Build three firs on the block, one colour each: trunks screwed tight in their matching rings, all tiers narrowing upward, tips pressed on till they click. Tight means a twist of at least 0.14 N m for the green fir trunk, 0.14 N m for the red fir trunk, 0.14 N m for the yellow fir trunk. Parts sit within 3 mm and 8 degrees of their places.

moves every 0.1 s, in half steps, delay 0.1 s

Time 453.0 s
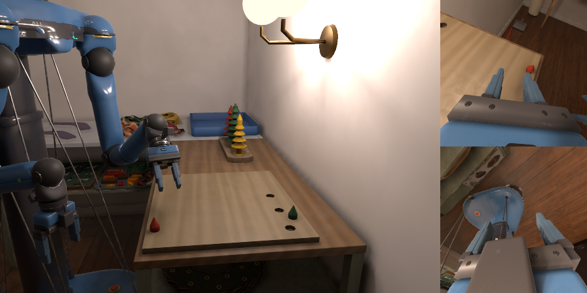C517 R391630432500600500469500405094e316582457 L463593447526564428406500466042e397595537

L466530404500522500500
L474532424498516502500
L486532454498510502500
L494522480
L500510494
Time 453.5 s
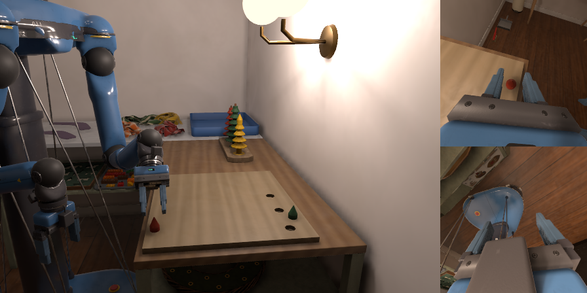C517 R391630432500600500469500405094e316582457 L457600430517564425402500478042e400594531

L500502500
hold
hold
L502508500
L502518500
L500528500
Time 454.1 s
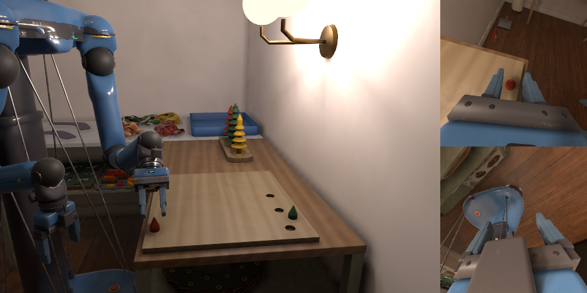C517 R391630432500600500469500405094e316582457 L457602430517564425402500478042e399594531

L500534500
L500528500
L500520500500500498460
L500510500500500498460
L500504500500500500460
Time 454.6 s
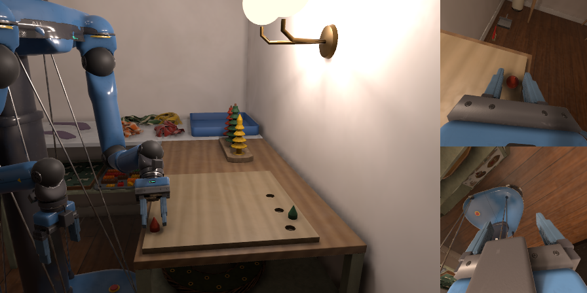C517 R391630432500600500469500405094e316582457 L457609430517564425402500478042e398595533

hold
L500500502500500500469
hold
L500500500
hold
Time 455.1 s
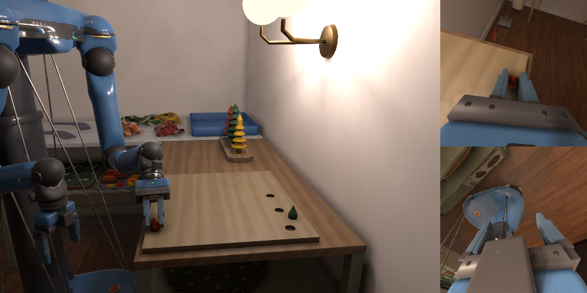C517 R391630432500600500469500405094e316582457 L457609430517564425402500478025e398595533

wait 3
L500488500
L500474500
L500456500
L500444500
L500452500
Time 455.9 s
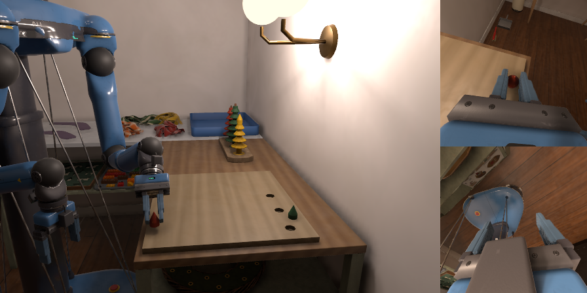C517 R391630432500600500469500405094e316582457 L457602430517564425402500478025e399594531

L500468500
L500484500
hold
hold
hold
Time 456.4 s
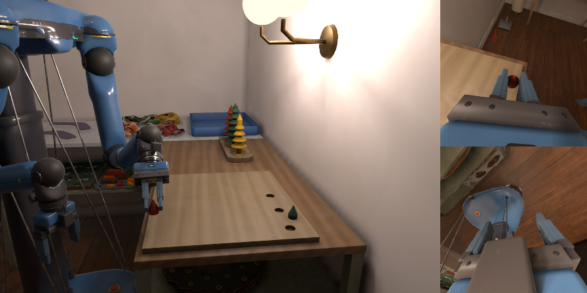C517 R391630432500600500469500405094e316582457 L457596430517564425402500478025e401594529

L504498514500498500500
L510494534500494500500
L520488564500488500500
L526484588500484500500
L532482600500480500500
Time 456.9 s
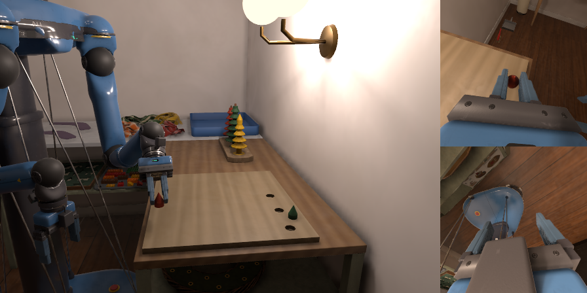C517 R391630432500600500469500405094e316582457 L461594443523564427405500470025e397595536

L534482604500478500500
L534482606502478500500
L534482606502480500500
L534482606500478500500
L536482608500478500500
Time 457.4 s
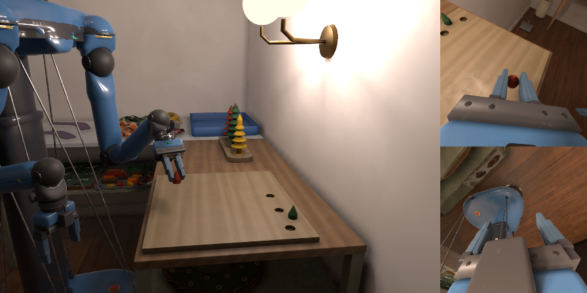C517 R391630432500600500469500405094e316582457 L470589473537564433412500452025e390596544

L536480608502478500500
L534480608502478500500
L534482608500478500500
L534480608500478500500
L534480608502478500500
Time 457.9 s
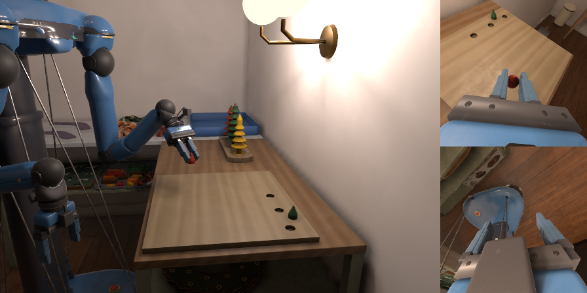C517 R391630432500600500469500405094e316582457 L479583502550564441424500435025e389596546

L534480608502478500500
L532478610500478500500
L530478610500476500500
L530478610502476500500
L530478610502476500500
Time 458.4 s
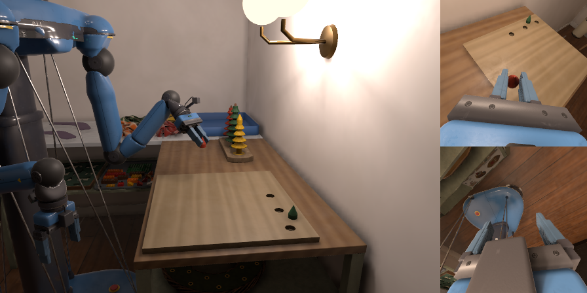C517 R391630432500600500469500405094e316582457 L487578532561564453439500420025e395596549

L530476610500476500500
L528476610500476500500
L528476612502476500500
L528474612502476500500
L526474612500476500500
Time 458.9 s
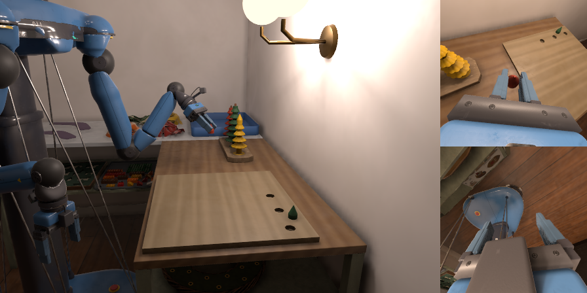C517 R391630432500600500469500405094e316582457 L495571563570564468458500409025e407593557

L526476612500474500500
L526476612502474500500
L524474610502476500500
L524474612500476500500
L526476612500474500500
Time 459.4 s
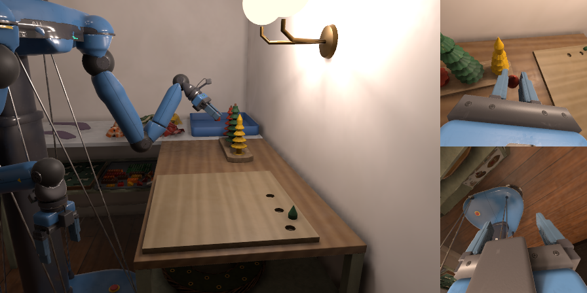C517 R391630432500600500469500405094e316582457 L502564593575564484480499402025e417588571

L526476610502474500500
L528476610502476500500
L530476610500476500500
L530478610500474500500
L532480610502474498500
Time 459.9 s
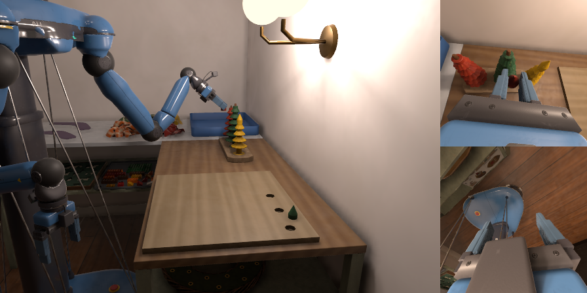C517 R391630432500600500469500405094e316582457 L509558624576565502503499400025e425578584

L534482610502476498500
L534486606502476500500
L532490596502476500500
L524500570502482500500
L514508542500490500500
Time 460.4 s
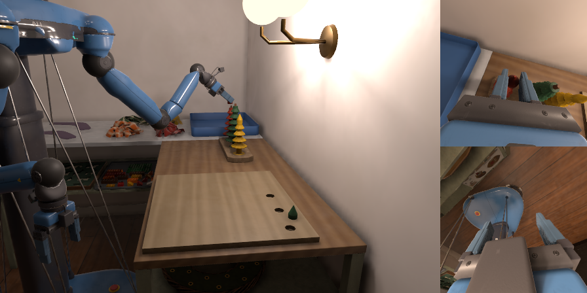C517 R391630432500600500469500405094e316582457 L517556650574565518523500403025e431568595

L506506518
L502500504
hold
hold
hold
L500508500
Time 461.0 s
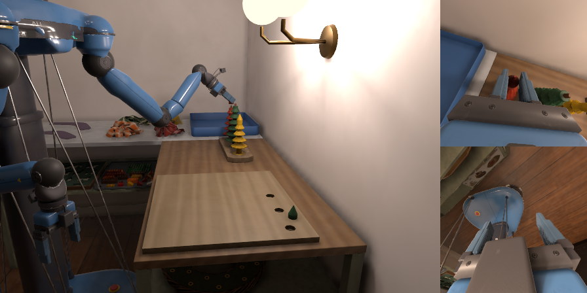C517 R391630432500600500469500405094e316582457 L518557653574565519525500403025e432568595

L500514500
L500516500
L500512500
L500508500
hold
